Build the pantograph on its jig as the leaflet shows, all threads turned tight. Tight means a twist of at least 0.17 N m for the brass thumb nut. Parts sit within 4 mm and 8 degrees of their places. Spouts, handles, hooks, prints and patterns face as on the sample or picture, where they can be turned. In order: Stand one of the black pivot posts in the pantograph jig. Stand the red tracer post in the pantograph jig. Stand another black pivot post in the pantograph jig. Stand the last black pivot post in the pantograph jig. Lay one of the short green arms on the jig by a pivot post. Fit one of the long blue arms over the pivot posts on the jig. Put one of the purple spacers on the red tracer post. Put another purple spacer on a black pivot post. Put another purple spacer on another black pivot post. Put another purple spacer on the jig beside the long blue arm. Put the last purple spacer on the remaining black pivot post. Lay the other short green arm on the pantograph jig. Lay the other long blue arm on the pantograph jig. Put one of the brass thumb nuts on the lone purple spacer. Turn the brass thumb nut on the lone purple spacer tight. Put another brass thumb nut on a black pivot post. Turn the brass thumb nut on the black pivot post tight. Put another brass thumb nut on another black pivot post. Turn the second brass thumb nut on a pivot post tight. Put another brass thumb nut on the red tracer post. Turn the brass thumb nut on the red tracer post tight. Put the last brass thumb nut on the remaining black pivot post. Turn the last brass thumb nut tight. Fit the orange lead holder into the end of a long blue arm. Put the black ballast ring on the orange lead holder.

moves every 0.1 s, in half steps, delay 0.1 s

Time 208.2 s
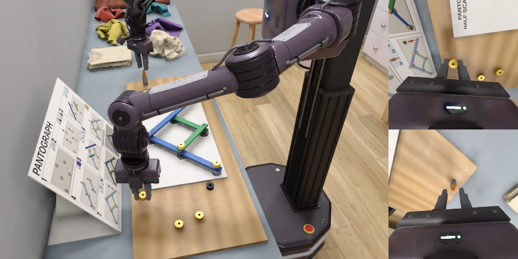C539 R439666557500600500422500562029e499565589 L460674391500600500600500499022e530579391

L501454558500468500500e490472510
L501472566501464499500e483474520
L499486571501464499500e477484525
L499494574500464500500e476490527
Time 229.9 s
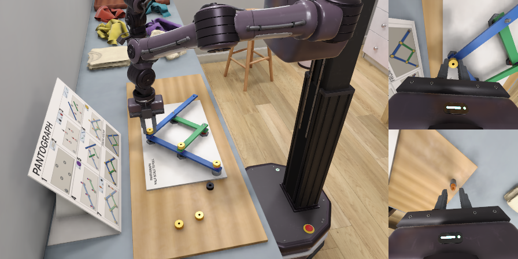C539 R439666557500600500422500562029e499565590 L457673458500600500600500509022e513568422

L503500500501602501500e500506503
L503500500503602500500e500510500
L504500501503602500500e499502504
L504500501503602500500e499504507
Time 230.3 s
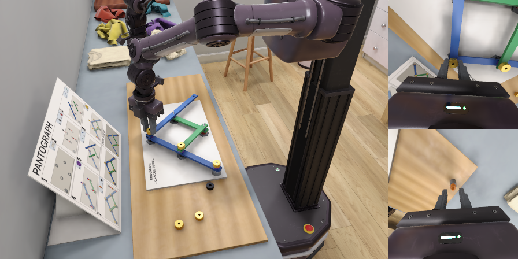C539 R439666557500600500422500562029e499566590 L457674458500600499577500437022e513566423

L504500501500602500500e499510504
L504498501500602500500e499510507
L504500501501602499500e497504503
L504500501503602500500e499502507
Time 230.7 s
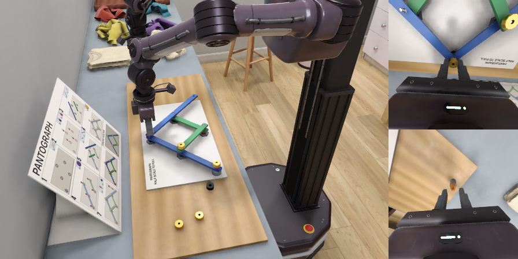C539 R439666557500600500422500562029e499566590 L457674458500600499510499401022e513566423

L504500501503602500500e499504504
L504500501501602499500e499510501
L504500501501602499500e499512504
L503500500501602499500e497506503
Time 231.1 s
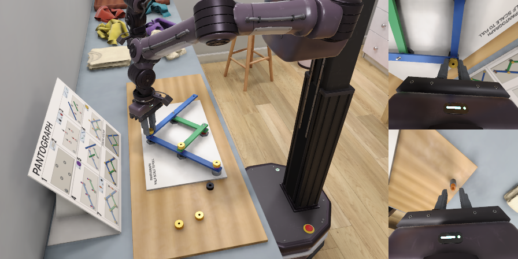C539 R439666557500600500422500562029e499565590 L457674458499600499437499423022e513566423

L503500500501602499500e497506506
L503500500501602499500e497508503
L503500500500602500500
L503500500500602500500
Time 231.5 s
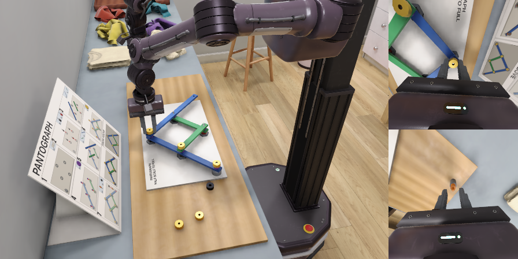C539 R439666557500600500422500562029e499565590 L457674458500600500400500500022e513565424

L503500500500596500500
L503500500500560500500
hold
L503500500501502499500
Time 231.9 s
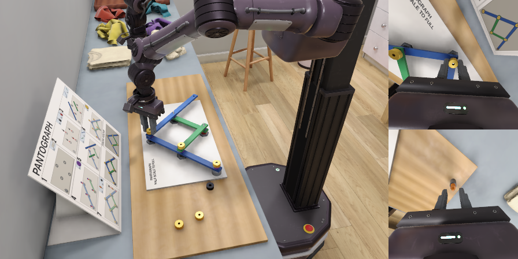C539 R439666557500600500422500562029e499565590 L457674458500600499415500552022e513562426

hold
hold
L503498500500500500500
hold
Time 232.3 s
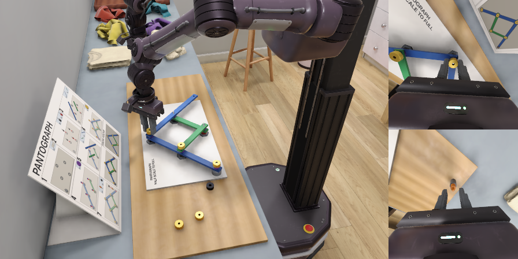C539 R439666557500600500422500562029e499565590 L457674458500600500415500553022e513562426

hold
hold
L503498500500498500510
L503498500500498500509
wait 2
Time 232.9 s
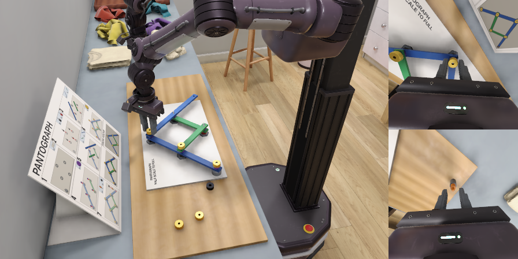C539 R439666557500600500422500562029e499565590 L457674459500600500416500554031e512561427

L501498496500496500500
L501498496501462501500
L503500497501422501500
L506500497500402500500
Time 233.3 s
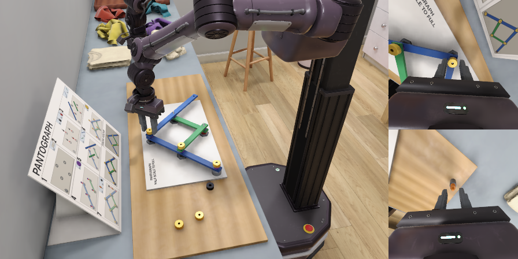C539 R439666557500600500422500562029e499565590 L457673459500600500406500535031e513562426

L504500499500398500500
L501498499500398500500
L504498499500398500500
L504498499500398500500
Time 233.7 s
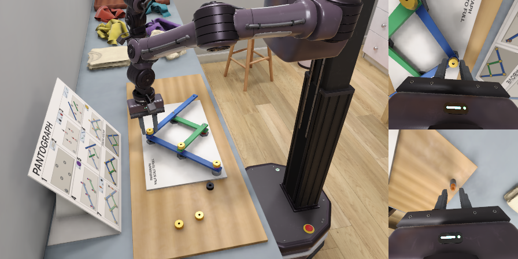C539 R439666557500600500422500562029e499565590 L457674459500600500409500460031e513569422

L503500497500398500500
L503500497500398500500
L501498499500398500500
L503498500500398500500
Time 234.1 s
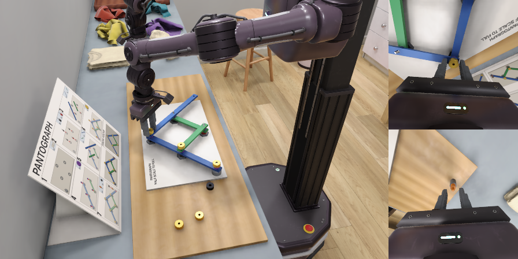C539 R439666557500600500422500562029e499565590 L457674458500600500464500407031e514575419

L504500499499398501500e499520504
L504498499499398501500e501504504
L503496500500398500500e501500507
L501498499500398500500e500504508
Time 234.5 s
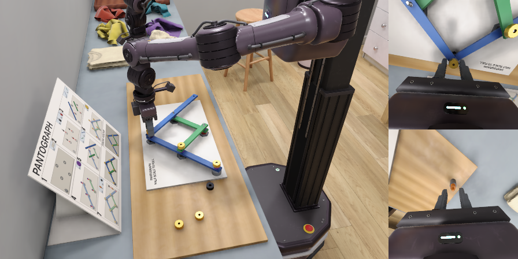C539 R439666557500600500422500562029e499565590 L457673459500600500549500413031e514578419

L503500497500398500500e499500507
L504498499500398500500e499494507
L501498499500398500500
L503500500500398500500e500504508
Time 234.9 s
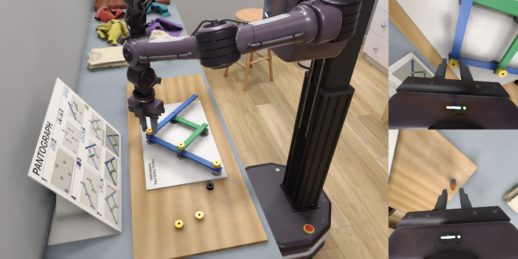C539 R439666557500600500422500562029e499565590 L457674459500600500596500473031e514578419

L504500499500396500500e497500508
L503496497500398500500e500500506
L503498497500398500500e497502508
L503498500500398500500e496506510
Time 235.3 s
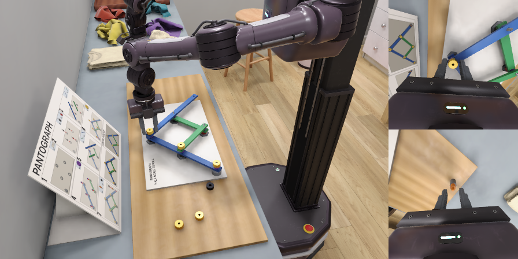C539 R439666557500600500422500562029e499565590 L457674458500600500592500540031e514578419

L503498500500398500500e496506510
L504498499500396500500e500502506
L504498499500396500500e499502507
L503500497500398500500e496502510
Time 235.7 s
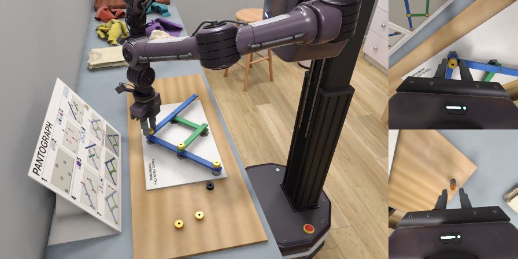C539 R439666557500600500422500562029e499565590 L457674459500600500536500593031e514578419

L503500497500402500500
L503498500500434500500e499510507
L504498499500474500500
hold
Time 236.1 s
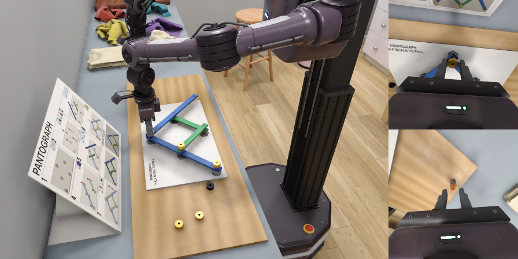C539 R439666557500600500422500562029e499565590 L457674459500600500478500598031e514579419

L503498497500500500469
hold
hold
hold
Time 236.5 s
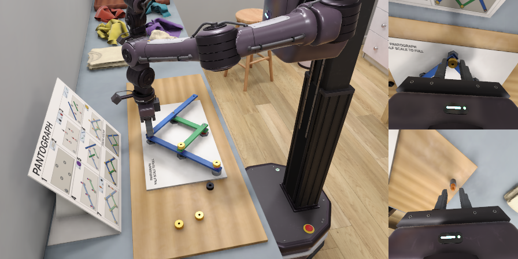C539 R439666557500600500422500562029e499565590 L457674458501600500477500597030e514579419

hold
hold
L503498500500504500500
L503498500501536501500
L503498500501580501500
